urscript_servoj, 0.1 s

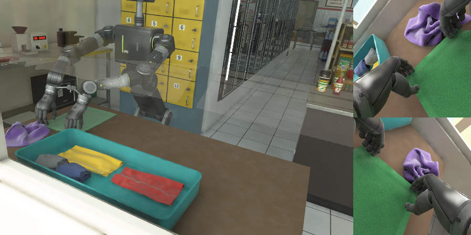R joints 71 11 -85 44 60 -52 32, 653 -90 826, -14 -2 -99, 98 15 -14, 41, tips 15 20 124, 21 77 125, 4 76 126, -13 74 122, -27 77 110. L joints 66 10 -71 45 48 -57 31, 650 89 826, -14 2 -99, -98 13 14, 40, tips 15 -20 124, 21 -76 125, 4 -75 125, -13 -75 122, -28 -77 109. Torso joints 333. Base. Camera 1587 1092 1463, -83 -40 -38, -46 88 9
servoj([1.2460, 0.1922, -1.4762, 0.7752, 1.0463, -0.9037, 0.5598]) # right
rq_move(145) # right
set_thumb([0.015, 0.020, 0.124]) # right
set_index([0.021, 0.077, 0.125]) # right
set_middle([0.004, 0.076, 0.126]) # right
set_ring([-0.013, 0.074, 0.122]) # right
set_little([-0.027, 0.077, 0.110]) # right
servoj([1.1560, 0.1739, -1.2374, 0.7911, 0.8434, -0.9951, 0.5362]) # left
rq_move(148) # left
set_thumb([0.015, -0.020, 0.124]) # left
set_index([0.021, -0.076, 0.125]) # left
set_middle([0.004, -0.075, 0.125]) # left
set_ring([-0.013, -0.075, 0.122]) # left
set_little([-0.028, -0.077, 0.109]) # left
set_torso([0.333])
set_base([0.000, 0.000, 0.0000])

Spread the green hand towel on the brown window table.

servoj([1.2406, 0.2708, -1.4943, 0.9352, 0.9472, -0.8678, 0.6843]) # right
rq_move(148) # right
set_index([0.021, 0.074, 0.125]) # right
set_middle([0.004, 0.074, 0.126]) # right
servoj([1.1317, 0.2406, -1.2515, 0.9457, 0.7523, -0.9877, 0.6667]) # left
rq_move(150) # left
set_index([0.021, -0.074, 0.125]) # left
set_middle([0.005, -0.075, 0.125]) # left
set_little([-0.028, -0.076, 0.109]) # left
set_base([0.000, 0.000, -0.0001])
